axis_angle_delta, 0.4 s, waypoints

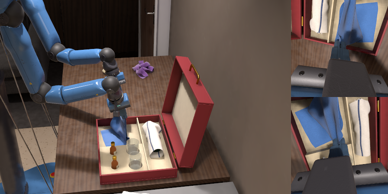R 520 -247 182, 26 30 -92, 96 1 28, 3. L 517 -123 196, 26 -29 -92, -96 -1 -27, 2. Base. Camera 420 -1666 1172, 12 84 -53, 99 -13 1

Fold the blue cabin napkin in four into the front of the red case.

right position: 3.1 -0.1 -2.5; rotation: -0.06 1.00 0.02 4.9; gripper: 0.6
left position: 3.1 0.1 -2.7; rotation: 0.06 1.00 0.04 4.8; gripper: 0.0
base: 0.0 0.0 0.0
